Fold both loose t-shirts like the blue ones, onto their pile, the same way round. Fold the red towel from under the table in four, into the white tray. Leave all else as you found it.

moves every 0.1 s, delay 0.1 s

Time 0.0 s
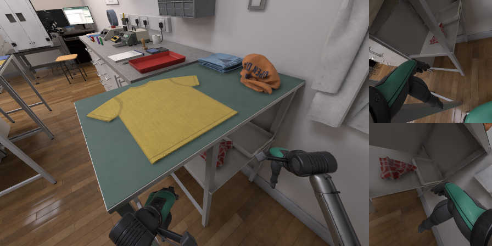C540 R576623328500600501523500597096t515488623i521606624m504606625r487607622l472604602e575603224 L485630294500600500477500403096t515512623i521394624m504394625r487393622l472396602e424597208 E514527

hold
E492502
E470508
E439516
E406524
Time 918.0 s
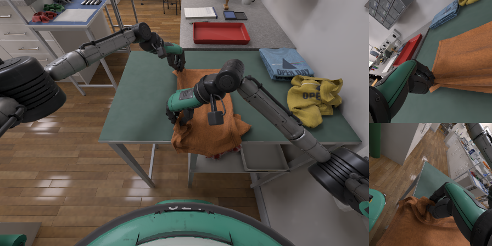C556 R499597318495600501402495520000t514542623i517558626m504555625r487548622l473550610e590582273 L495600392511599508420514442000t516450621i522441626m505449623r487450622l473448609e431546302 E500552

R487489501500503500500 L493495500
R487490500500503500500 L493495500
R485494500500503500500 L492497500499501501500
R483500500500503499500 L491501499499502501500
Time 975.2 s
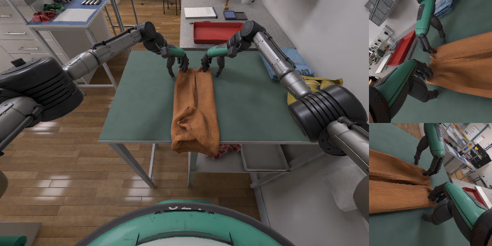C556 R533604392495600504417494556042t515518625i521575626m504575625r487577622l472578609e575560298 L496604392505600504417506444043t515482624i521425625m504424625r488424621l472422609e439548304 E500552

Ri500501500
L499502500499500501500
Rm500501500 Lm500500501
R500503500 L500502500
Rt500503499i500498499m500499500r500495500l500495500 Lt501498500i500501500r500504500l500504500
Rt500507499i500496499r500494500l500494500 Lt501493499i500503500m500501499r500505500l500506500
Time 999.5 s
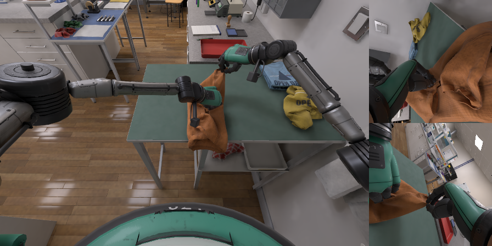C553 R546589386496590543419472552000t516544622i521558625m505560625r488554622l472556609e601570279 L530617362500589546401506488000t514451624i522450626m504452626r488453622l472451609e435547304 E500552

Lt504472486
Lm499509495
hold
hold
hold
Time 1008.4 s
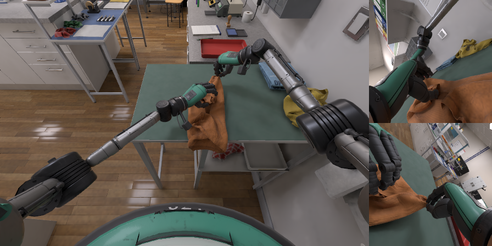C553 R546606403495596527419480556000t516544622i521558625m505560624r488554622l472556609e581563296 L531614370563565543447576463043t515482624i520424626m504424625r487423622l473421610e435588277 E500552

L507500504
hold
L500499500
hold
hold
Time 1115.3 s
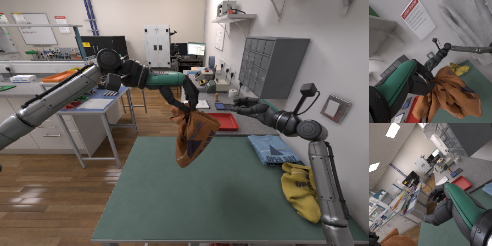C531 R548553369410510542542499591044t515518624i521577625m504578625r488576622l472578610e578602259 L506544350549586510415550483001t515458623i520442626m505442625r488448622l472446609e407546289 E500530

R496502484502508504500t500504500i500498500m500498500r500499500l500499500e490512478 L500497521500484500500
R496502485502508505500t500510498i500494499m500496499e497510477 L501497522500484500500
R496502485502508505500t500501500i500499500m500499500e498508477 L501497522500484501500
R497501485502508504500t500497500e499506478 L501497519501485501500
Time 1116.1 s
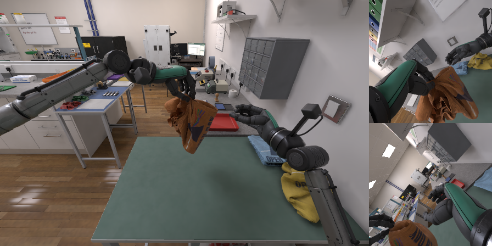C531 R547554361418500557557500582039t515520624i521574625m504574625r488575622l472577609e586604245 L506542363543587525425550456001t514458623i520442626m505442625r488448622l472446609e407540290 E500530

Re536483498
Re534481499
Re531480500
Re529479500
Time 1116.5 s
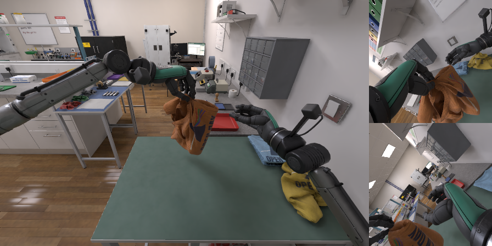C531 R547554361418500557557500582039t515520624i521574625m504574625r488575622l472577609e598598244 L506542363543587525425550456001t514458623i520442626m505442625r488448622l472446609e407540290 E500530

Re527478501 L500500500
Re524478502
Ri500499500m500499500r500499500e521479502
R493501499501502501500l500499500e502497502 L500500506500495500500
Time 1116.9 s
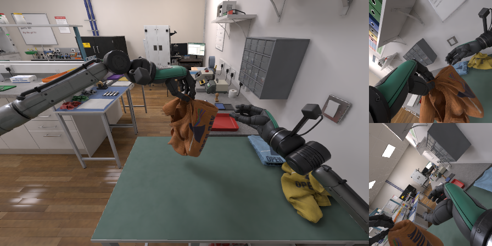C531 R547554361418500557557500582039t515520624i521574625m504574625r488575622l472577609e609589245 L506542363543587525425550456001t514458623i520442626m505442625r488448622l472446609e407540290 E500530

R483502498503505503500e476522503 L501500515500487500500
R476502498504507504500t500501500e459535502 L501499520500483500500
R475502499504508504500e452535501 L500499522500483500500
R475501499504508505500e449530499 L500499522501483500500
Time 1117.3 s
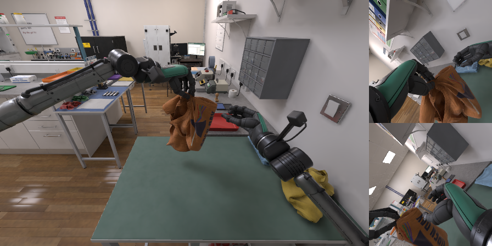C531 R539555360423494563563499577038t515520624i521574625m504574625r488574622l472576609e602595246 L506542370538587532435550443001t514458623i520442626m505442625r488448622l472446609e408538291 E500530

R475503499504507505500 L501500521501483500500
R476502498504507504500 L501499521500482500500
R477502498504508504500e450516494 L502499521500482500500
R484501499503506503500e467509496 L501500515501488500500
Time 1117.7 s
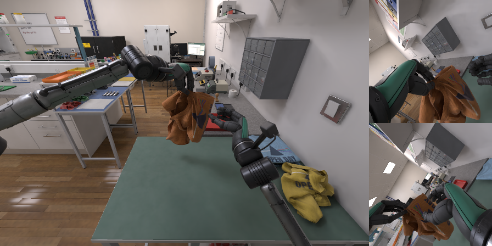C531 R528555360432484572573500568038t515521624i521574625m504574625r488574622l472576609e575608244 L506542381527587542454550426001t514458623i520442626m505442625r488448622l472446609e415534295 E500530

R493501500 L500500506501495500500
hold
hold
hold
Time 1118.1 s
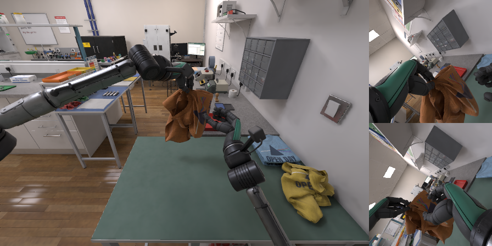C531 R526556360434483573574500567038t515521624i521573625m504574625r488574622l472576609e571609244 L506542383525586544457550425001t514458623i520442626m505442625r488448622l472446609e416534295 E500530

L500499500
hold
R500499499
hold
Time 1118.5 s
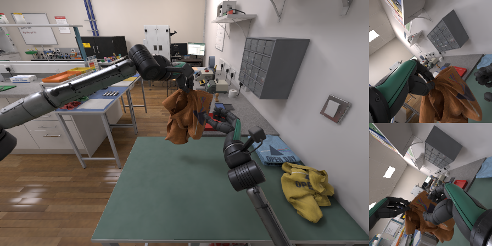C531 R527556360434483573574500567038t515521624i521573625m504574625r488574622l472576609e571609244 L506542383525586544457550425001t514458623i520442626m505442625r488448622l472446609e417534295 E500530

hold
hold
hold
hold
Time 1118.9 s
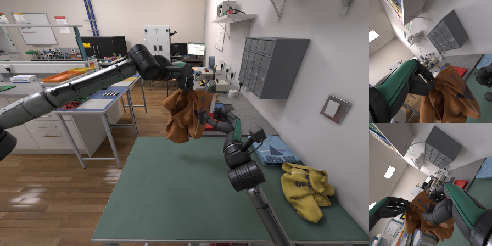C531 R527555360434483573574500567038t515521624i521573625m504574625r488574622l472576609e571609243 L506542383525586544457550425001t514458623i520442626m505442625r488448622l472446609e416534295 E500530

hold
hold
hold
hold
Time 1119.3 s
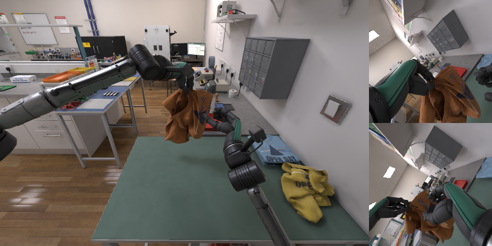C531 R527555360434483573574500567038t515521624i521573625m504574625r488574622l472576609e571609243 L506542383525586544457550425001t514458623i520442626m505442625r488448622l472446609e417534295 E500530

hold
hold
hold
hold
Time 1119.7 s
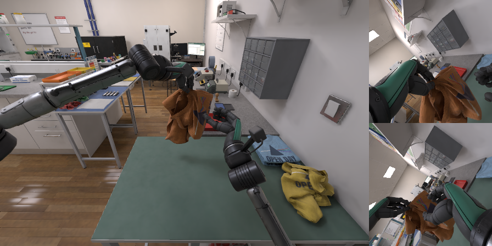C531 R527555360434483573574500567038t515521624i521573625m504574625r488574622l472576609e571609243 L506542383525586544457550425001t514458623i520442626m505442625r488448622l472446609e417534295 E500530

hold
hold
hold
hold
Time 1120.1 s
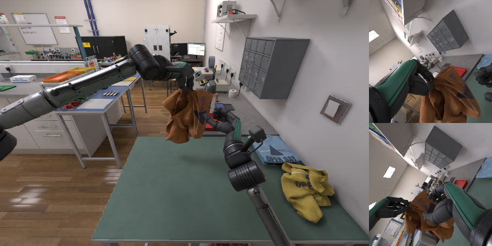C531 R527555360434483573574500567038t515521624i521573625m504574625r488574622l472576609e571609243 L506542383525586544457550425001t514458623i520442626m505442625r488448622l472446609e416534295 E500530

hold
hold
hold
hold
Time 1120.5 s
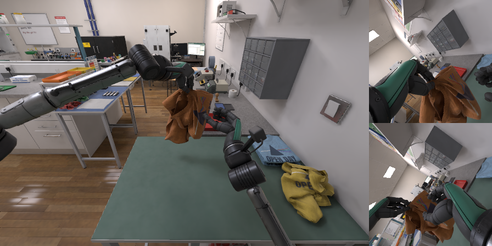C531 R527555360434483573574500567038t515521624i521573625m504574625r488574622l472576609e571609243 L506542383525586544457550425001t514458623i520442626m505442625r488448622l472446609e416534295 E500530

hold
hold
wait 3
R492499506500503500500e489500508
R483498512500507500500e479500516
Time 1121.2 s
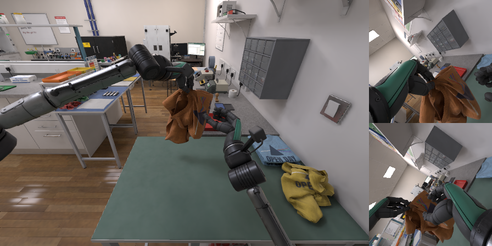C531 R526555360434483574575500567038t515521624i521573625m504574625r488574622l472576609e571609244 L506542383525586544457550425001t514458623i520442626m505442625r488448622l472446609e416534295 E500530

R479497514500508500500e476498519
R479497514500507500500e481496519
R484497513500505500500e492494520
R490497512e502493520
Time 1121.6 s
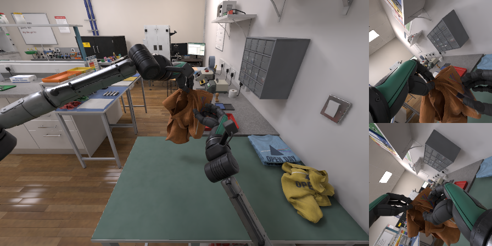C531 R518554367443483580581500558038t515521624i521573625m504574625r488574622l472576609e563608251 L506542383525586544457550425001t514458623i520442626m505442625r488448622l472446609e417534295 E500530

R492497512e501494517
R492497512
R491497513
R491497512
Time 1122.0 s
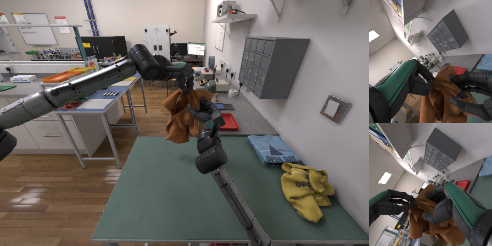C531 R513553373443483581582500557038t515521624i521573625m504574625r488574622l472576609e560605260 L506542383525586544457550425001t514458623i520442626m505442625r488448622l472446609e416534295 E500530

R495498507
hold
hold
hold
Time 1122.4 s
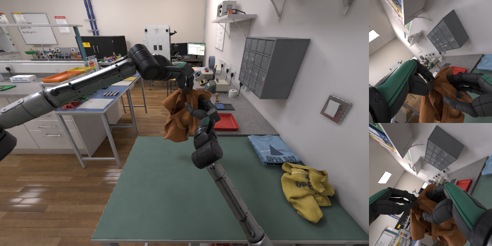C531 R512552375443483581582500558038t515521624i521574625m504574625r488574622l472576609e559604261 L506542383525586544457550425001t514458623i520442626m505442625r488448622l472446609e417534295 E500530

hold
hold
Rt500502500i500497500m500497500r500497500l500497500
Rt500503500i500498500m500499500r500494500l500494500
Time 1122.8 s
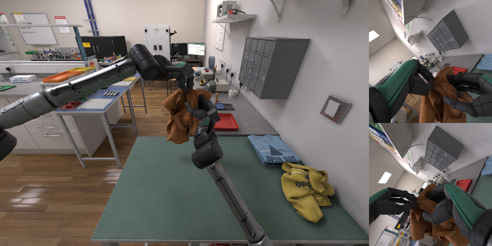C531 R512553375443483581582500558038t515521624i521573625m504573625r488574622l472576609e559604261 L506542383525586544457550425001t514458623i520442626m505442625r488448622l472446609e417534295 E500530

Rt500510498i500495499m500497499r500494500
Rt500501500i500498500m500499500r500497500l500498500
Rt500505499i500496499m500498499r500496500l500497500
Rt500498501i500499500m500499500r499500500l500500499
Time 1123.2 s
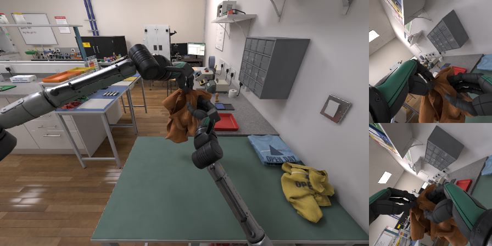C531 R512553375443483581582500558029t515526623i521570625m504571625r488568622l472570609e559604261 L506542383525586544457550425001t514458623i520442626m505442625r488448622l472446609e416534295 E500530

Rt500502500i500498500r500498500l500497500
Rt501509498i500495499m500498500r500498500l500498500
Rt500500501i500501500m500501500r500499500l500499500
Rt500505499i500498500m500499500r500498500l500498500
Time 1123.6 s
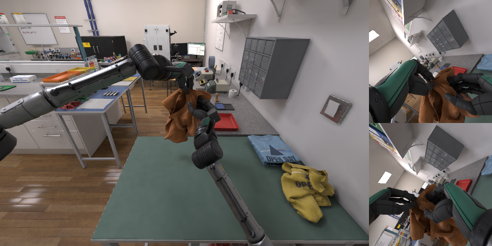C531 R512553375443483581582500558021t516531623i521566624m504569624r488566622l472568609e559604261 L506542383525586544457550425001t514458623i520442626m505442625r488448622l472446609e417534295 E500530

Rt500505499i500497500m500498500
Rt501514496i500492498m500495499r500498500
Rt501517494i499490497m500494499r500498500l500498500
Rt501516494i499490497m500494499r500498500l500498500
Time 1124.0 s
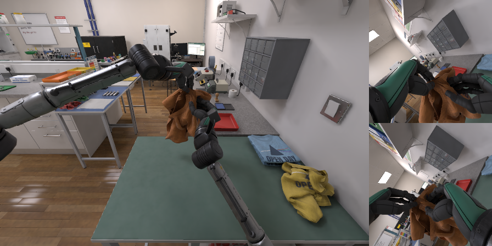C531 R512553375443483581582500558009t516539621i521562624m504565624r488564622l472566609e559604261 L506542383525586544457550425001t514458623i520442626m505442625r488448622l472446609e417534295 E500530

Rt501511496i500492498r500497500l500497500
Rm500497499
Rt501509496i500492498m500497499r500497500l500497500
Rt501510496i499491497m500496499r500497500
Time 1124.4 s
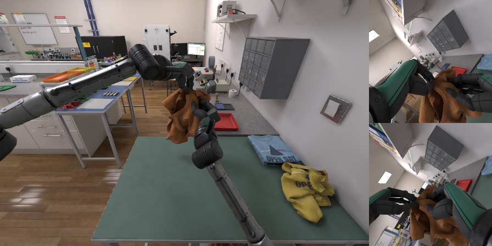C531 R512553375443483581582500558000t517545620i521559624m504561623r488561622l472563609e559604261 L506542383525586544457550425001t514458623i520442626m505442625r488448622l472446609e416534295 E500530

Rl500498500
Rt501511495i500490497l500498500
Rm500497499r500499500
hold
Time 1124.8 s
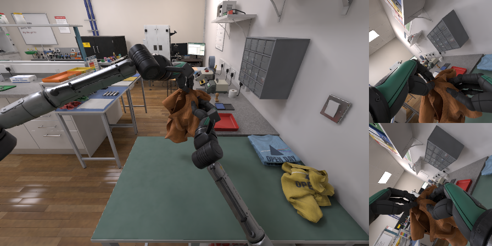C531 R512553375443483581582500558000t517545620i521559624m504560623r488558622l472560609e559604261 L506542383525586544457550425001t514458623i520442626m505442625r488448622l472446609e417534295 E500530

Rt501512495m500496499r500499500
Ri499489496l500499500
Rr500499500
Rt501513495i499488496m501496499r500499500
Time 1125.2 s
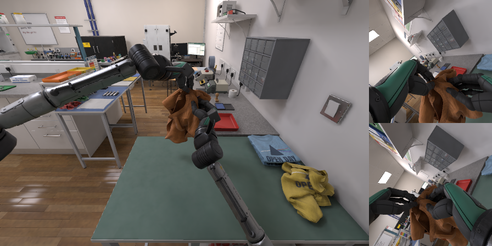C531 R512553375443483581582500558000t517545620i521559624m504559624r488557622l472559609e559604261 L506542383525586544457550425001t514458623i520442626m505442625r488448622l472446609e417534295 E500530

hold
Rr500499500l500499500
Rt501513494i499487496m500495499r500498500
Rt501514494l501498500
Rm500495498
